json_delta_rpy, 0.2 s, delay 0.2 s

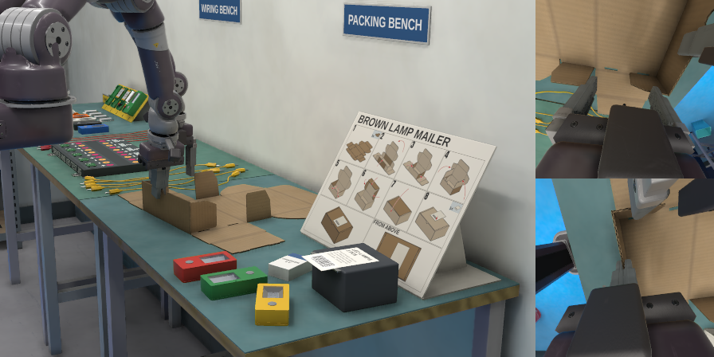R 409 50 68, -1 21 -98, 100 1 0, 3. L 490 135 83, -3 0 -100, -100 -1 3, 94. Base. Camera -365 -1501 546, 56 79 -25, 82 -57 0

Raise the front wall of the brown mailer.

{"right": {"grip": 0.00}, "left": {"position": {"x": 20.6, "y": -0.3, "z": 4.9}}}
